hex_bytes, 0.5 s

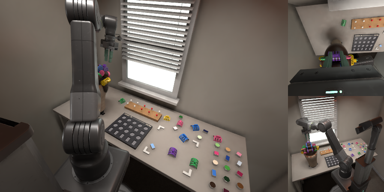R -219 324 892, -13 97 -19, 88 2 -48, 24. Base. Camera 672, 4 56 83, 100 -6 0

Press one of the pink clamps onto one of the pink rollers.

936D0A78C96DA56719C8E7FC802802
